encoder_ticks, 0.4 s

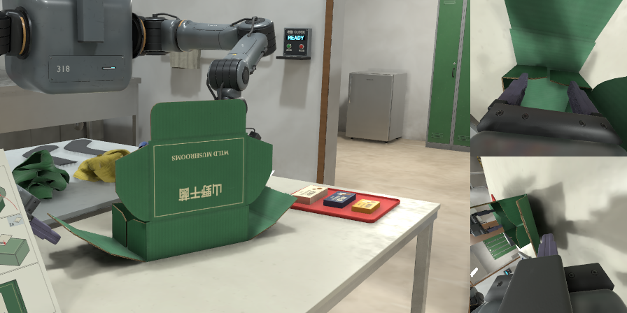R joints 78 66 -111 91 -30 38 128, 470 -286 60, 7 76 -64, -6 -64 -77, 0. L joints 92 25 -109 89 -72 3 55, 514 138 91, 0 0 -100, 99 -14 0, 80. Torso joints 398. Base. Camera 1584 -776 465, -74 65 -19, 65 76 3
2936,2804,782,3079,1712,2477,3504,0,3100,2333,806,3057,1231,2078,2679,80,398,0,0,2048

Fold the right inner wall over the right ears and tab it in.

2937,2808,827,3144,1717,2446,3560,23,3094,2333,803,3058,1236,2073,2679,80,397,0,0,2048
